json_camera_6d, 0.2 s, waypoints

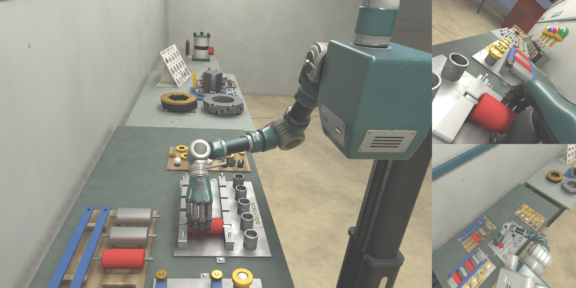R -32 239 1024, 0 99 17, 9 17 -98, 44, tips 16 17 124, 21 76 125, 4 76 125, -13 76 122, -27 72 109. Base. Camera 693, 5 -90 -42
{"arm": {"position": [-0.032, 0.239, 1.024], "rotation": [0.996, -0.010, 0.085, 0.085, 0.170, -0.982], "gripper": 0.044, "thumb": [0.016, 0.017, 0.124], "index": [0.021, 0.076, 0.125], "middle": [0.004, 0.076, 0.125], "ring": [-0.013, 0.076, 0.122], "little": [-0.027, 0.072, 0.109]}, "base": [0.000, 0.000, 0.000]}

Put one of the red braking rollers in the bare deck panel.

{"arm": {"position": [-0.032, 0.239, 1.024], "rotation": [0.996, -0.012, 0.085, 0.086, 0.171, -0.982], "gripper": 0.029, "thumb": [0.015, 0.026, 0.123], "index": [0.021, 0.071, 0.124], "middle": [0.004, 0.074, 0.124], "ring": [-0.013, 0.075, 0.122], "little": [-0.027, 0.071, 0.109]}, "base": [0.000, 0.000, 0.000]}
